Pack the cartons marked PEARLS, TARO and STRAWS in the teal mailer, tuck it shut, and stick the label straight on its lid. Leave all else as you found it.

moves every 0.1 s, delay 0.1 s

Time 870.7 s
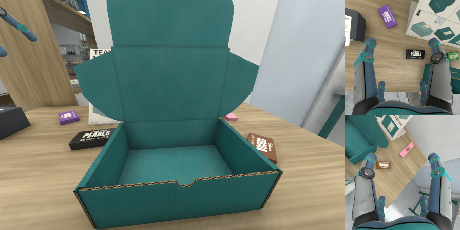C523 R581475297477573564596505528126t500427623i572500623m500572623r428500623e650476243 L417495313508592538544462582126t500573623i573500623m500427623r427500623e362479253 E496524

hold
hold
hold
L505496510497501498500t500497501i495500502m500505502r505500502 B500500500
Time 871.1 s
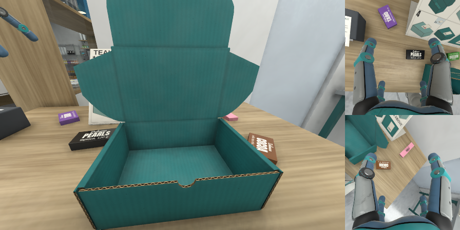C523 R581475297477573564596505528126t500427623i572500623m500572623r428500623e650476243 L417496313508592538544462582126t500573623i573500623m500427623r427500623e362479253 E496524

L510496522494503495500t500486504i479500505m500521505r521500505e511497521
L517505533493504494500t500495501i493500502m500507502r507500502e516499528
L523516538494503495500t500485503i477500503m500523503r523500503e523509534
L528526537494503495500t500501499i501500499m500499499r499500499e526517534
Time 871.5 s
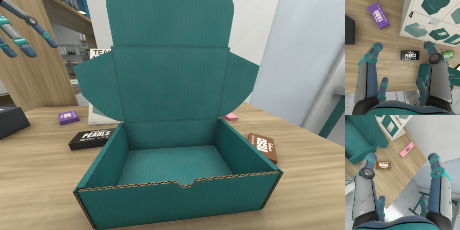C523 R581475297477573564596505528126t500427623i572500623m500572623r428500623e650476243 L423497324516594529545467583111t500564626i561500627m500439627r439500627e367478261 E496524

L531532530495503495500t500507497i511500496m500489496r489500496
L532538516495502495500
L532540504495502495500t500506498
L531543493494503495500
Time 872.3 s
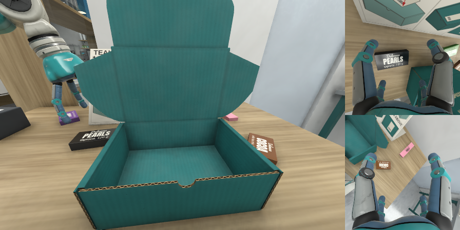C523 R581475297477573564596505528126t500427623i572500623m500572623r428500623e650476243 L447531330532594509547475585125t500570623i569500623m500431623r431500623e382499274 E496524

L501503498
hold
hold
hold
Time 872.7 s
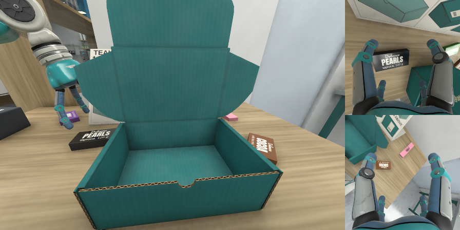C523 R581475297477573564596505528126t500427623i572500623m500572623r428500623e650476243 L447532329534594509547475585126t500570623i569500623m500431623r431500623e382499274 E496524

hold
L500498499
L500497499
hold
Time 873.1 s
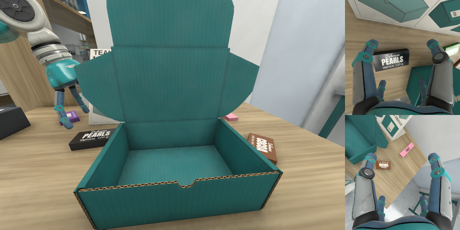C523 R581475297477573564596505528126t500427623i572500623m500572623r428500623e650476243 L447532329534594509547475585126t500570623i569500623m500431623r431500623e382499274 E496524

hold
hold
L506499499
L512499499500501500500
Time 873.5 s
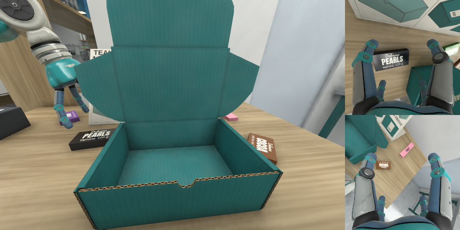C523 R581475297477573564596505528126t500427623i572500623m500572623r428500623e650476243 L448532329534594509547475585126t500570623i569500623m500431623r431500623e382499274 E496524

L514498499
L512498499
L508499499
hold
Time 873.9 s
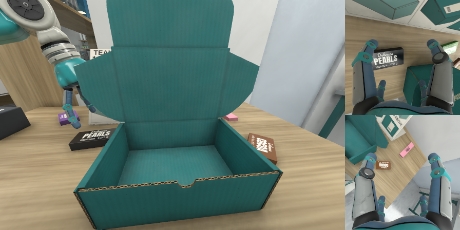C523 R581475297477573564596505528126t500427623i572500623m500572623r428500623e650476243 L453531329534594508548475584126t500570623i569500623m500431623r431500623e385500276 E496524

hold
hold
L500509500
L501519499
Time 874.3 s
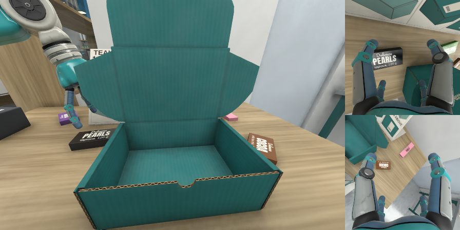C523 R581475297477573564596505528126t500427623i572500623m500572623r428500623e650476243 L453533329534594509548475584126t500570623i569500623m500431623r431500623e385500276 E496524

L502524496
L503524493500500500500
L503520491
L502514492
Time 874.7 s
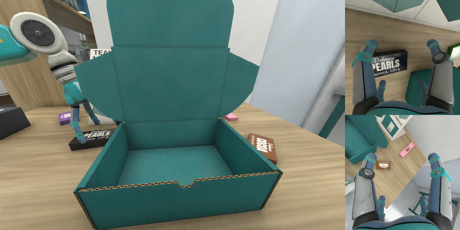C523 R581475297477573564596505528126t500427623i572500623m500572623r428500623e650476243 L454544327533594508548476584126t500570623i569500623m500431623r431500623e385506274 E496524

L501508494
hold
hold
hold
L500501498t500491500i491500500m500509500r509500500
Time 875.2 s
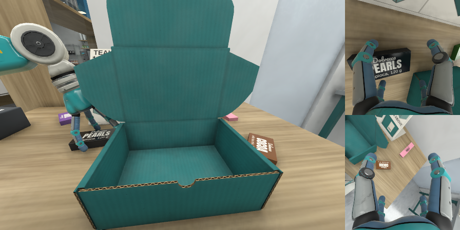C523 R581475297477573564596505528126t500427623i572500623m500572623r428500623e650476243 L455546325533594508548476584126t500570623i569500623m500431623r431500623e385507273 E496524

L500503497t500487500i488500500m500512500r512500500
L500503498t500489500i488500500m500512500r512500500
L500501499t500493500i489500500m500511500r511500500
L501500499t500495500i488500500m500512500r512500500
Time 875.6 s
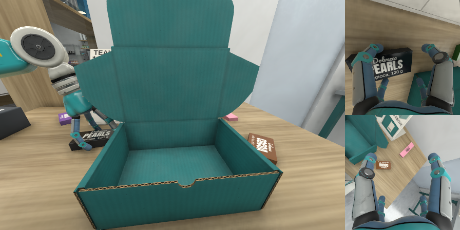C523 R581475297477573564596505528126t500427623i572500623m500572623r428500623e650476243 L455547325533594508548476584099t500557623i556500623m500444623r444500623e385508272 E496524

Lt500496500i488500500m500512500r512500500
L500499499t500495500i502500500m500505500r505500500
Lt500493500i505500500m500499500r504500500
L500499500t500491500m500499500
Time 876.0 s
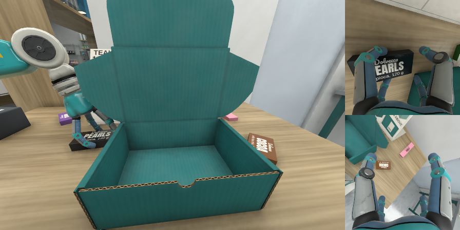C523 R581475297477573564596505528126t500427623i572500623m500572623r428500623e650476243 L455548325533594508548476584085t500550623i552500623m500452623r454500623e385508272 E496524

Lt500499500i490500499m500508499r508500499
Lt500493499i476500497m500521497r519500496
Lt500486498i466500493m500532493r529500492
L500499499t500483497i466500492m500532492r526500492
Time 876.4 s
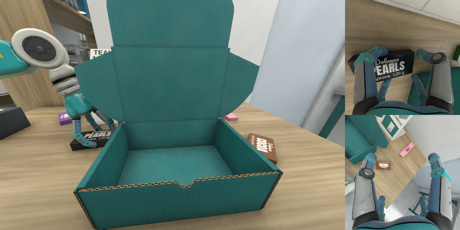C523 R581475297477573564596505528126t500427623i572500623m500572623r428500623e650476243 L455548325533594508548476584072t500540623i548500623m500455623r472500620e385508272 E496524

Lt500503500i495500500m500501500r485500503
Lm500501500
Li493500500
Li492500500m500504500
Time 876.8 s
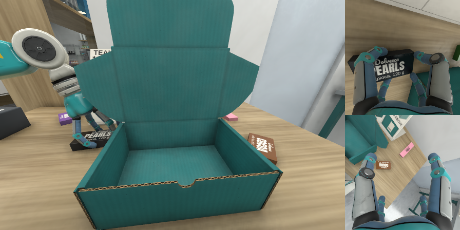C523 R581475297477573564596505528126t500427623i572500623m500572623r428500623e650476243 L455548325534594508548476584075t500542623i549500623m500453623r460500623e385508272 E496524

Li491500500
Li490500500m500505500
L500496499i489500500m500506500
L500493500i488500499
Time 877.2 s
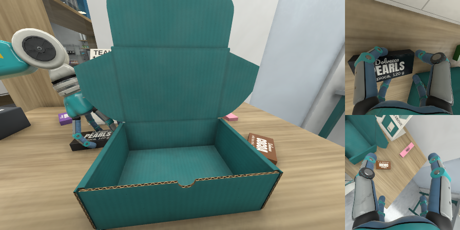C523 R581475297477573564596505528126t500427623i572500623m500572623r428500623e650476243 L455548325533594508548476584077t500543623i547500623m500453623r457500623e385508272 E496524

L500492501i488500499m500508500
L499492502
L498489505i488500499m500510499
L498486508m500512499
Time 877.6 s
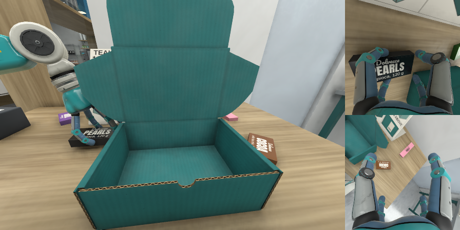C523 R581475297477573564596505528126t500427623i572500623m500572623r428500623e650476243 L454544326534594508548476584078t500543623i546500623m500451623r457500623e385506273 E496524

L499480508i488500499
L499475506m500513499
L499473504i487500499m500514499
L499476501m500515498
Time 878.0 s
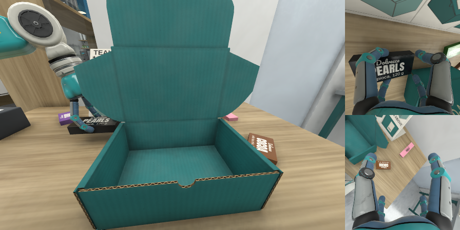C523 R581475297477573564596505528126t500427623i572500623m500572623r428500623e650476243 L454537329534594508548475584078t500543623i546500623m500452623r457500623e385503275 E496524

L500485499m500516498
L500494499i486500498m500517498
hold
Li485500498m500517498
